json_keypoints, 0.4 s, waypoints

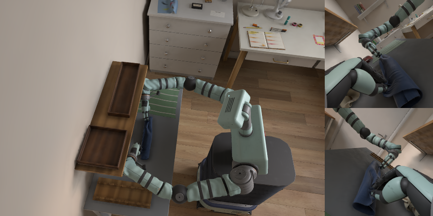R 656 -130 839, -18 35 -92, 10 94 34, 0, tips 14 35 103, 18 46 105, 4 46 105. L 669 75 832, -18 -39 -90, -10 92 -38, 0, tips 12 -30 105, 18 -41 105, 4 -41 105. Base. Camera 523 629 2111, 3 -55 -83, -99 -12 4
{"right": {"points": [677.9, -172.7, 949.1, 655.2, -139.8, 835.5, 657.2, -121.1, 842.3], "thumb": [13.7, 34.6, 102.9], "index": [18.0, 46.2, 104.9], "middle": [4.0, 46.1, 104.6]}, "left": {"points": [689.8, 122.2, 940.1, 667.6, 84.6, 827.9, 669.6, 66.2, 835.4], "thumb": [12.0, -29.8, 104.9], "index": [17.8, -41.0, 105.0], "middle": [4.4, -41.1, 105.2]}, "base": [0.0, 0.0, 0.000]}

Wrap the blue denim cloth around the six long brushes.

{"right": {"points": [696.4, -175.4, 942.4, 669.0, -141.9, 830.0, 671.5, -123.2, 836.7], "thumb": [14.3, 43.3, 99.7], "index": [17.0, 38.6, 101.8], "middle": [3.7, 42.7, 103.0]}, "left": {"points": [701.0, 123.1, 933.1, 671.9, 84.8, 822.7, 674.0, 66.5, 830.3], "thumb": [14.1, -46.7, 98.9], "index": [17.0, -33.6, 101.8], "middle": [3.9, -36.7, 102.9]}}
